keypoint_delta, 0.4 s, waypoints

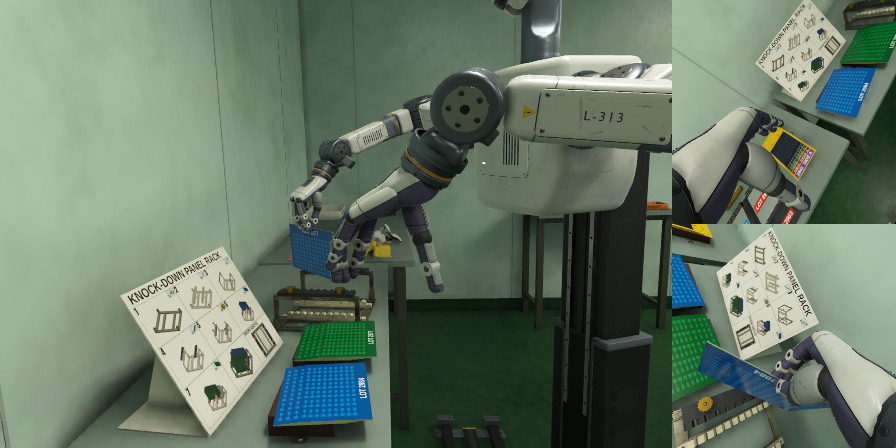R -83 218 1304, 2 100 1, -86 2 -52, 0, tips 14 40 124, 24 51 125, 6 52 125, -10 43 56, -22 42 50. L 58 161 573, 0 100 1, 81 1 -58, 96, tips 15 12 123, 21 -106 124, 4 -106 125, -13 -107 122, -28 -104 102. Base. Camera 1336, -1 16 99, 100 5 0

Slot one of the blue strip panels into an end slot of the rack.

R491504610485502489479499513t503520492i498490496m499492496r500499500l500500500 L499500500
